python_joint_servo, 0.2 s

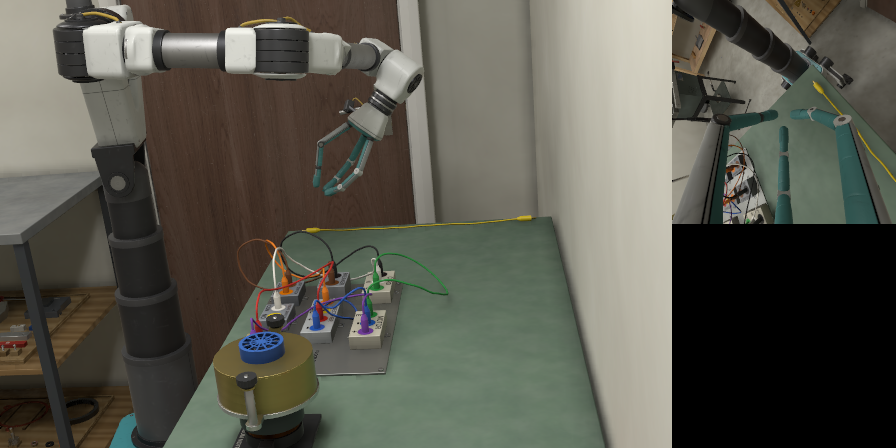R joints 86 18 -100 81 121 -102 56, 440 -52 124, -65 -9 -76, 75 10 -66, 22, tips 0 -17 200, 15 9 199, -15 8 199. Torso joints 457. Base. Camera 516 -1955 664, -3 95 -31, 99 0 -11
arm.servo_j([1.506, 0.309, -1.749, 1.415, 2.118, -1.780, 0.979])
arm.gripper.move(0.022)
arm.move_thumb(0.000, -0.017, 0.200)
arm.move_index(0.015, 0.009, 0.199)
arm.move_middle(-0.015, 0.008, 0.199)
torso.move(0.457)
base.move(0.000, 0.000, 0.000)

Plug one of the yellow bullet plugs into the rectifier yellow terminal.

arm.servo_j([1.392, 0.163, -1.728, 1.143, 2.163, -1.799, 0.994])
arm.move_thumb(0.000, -0.018, 0.199)
arm.move_middle(-0.016, 0.009, 0.199)
